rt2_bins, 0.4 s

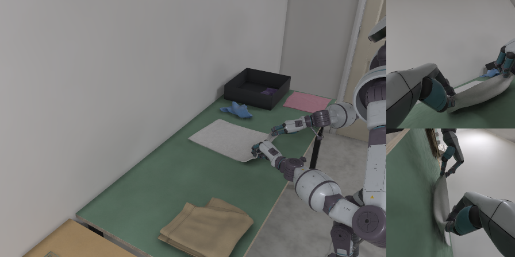R 527 -17 885, 79 -8 -61, 37 85 37, 0, tips 23 52 154, 30 70 156, 8 63 155. L 526 226 897, 64 -39 -67, -69 11 -72, 0, tips 19 -45 154, 30 -62 155, 4 -60 154. Base. Camera 24 1566 1905, 47 -71 -52, -84 -54 -2

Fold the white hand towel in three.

0 109 128 111 127 126 124 254 128 128 128 128 128 128 128 128 128 109 128 112 128 120 128 254 128 128 128 128 128 128 128 128 128 128 128 128
